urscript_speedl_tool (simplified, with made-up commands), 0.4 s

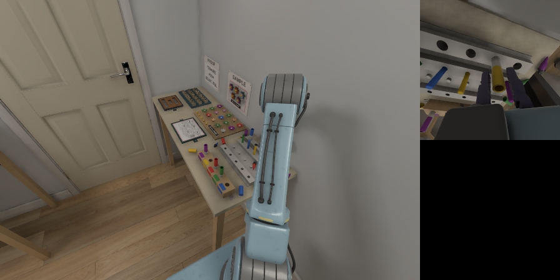R 289 611 621, 1 100 0, 84 0 -55, 27. Camera 663, 0 66 75, 100 0 0

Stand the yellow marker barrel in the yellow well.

speedl(in_tool([0.001, 0.003, 0.001, 0.00, 0.00, 0.00]), a=5)
rq_move(205)
